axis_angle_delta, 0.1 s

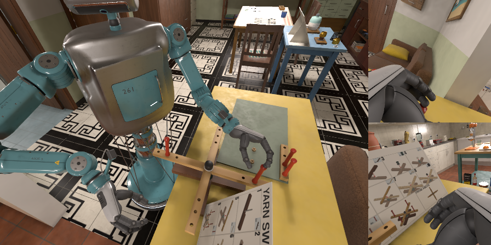R 519 -206 140, 40 66 -64, 85 -52 0, 39, tips 15 20 124, 21 74 125, 4 74 125. L 634 149 193, 76 -51 -41, -55 -83 2, 40, tips 15 -19 125, 21 -74 126, 4 -74 125. Base. Camera 759 -207 678, -60 41 -69, 59 81 -4

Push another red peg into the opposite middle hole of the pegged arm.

right position: 0.0 0.0 0.0; gripper: 3.9; thumb: 0.0 0.0 0.0; index: 0.0 0.0 0.0; middle: 0.0 0.0 0.0
left position: -0.4 -0.3 0.9; rotation: -0.55 0.83 0.05 0.6; gripper: 3.9; thumb: 0.0 0.0 0.0; index: 0.0 0.0 0.0; middle: -0.1 0.0 0.0
base: 0.0 0.0 0.0
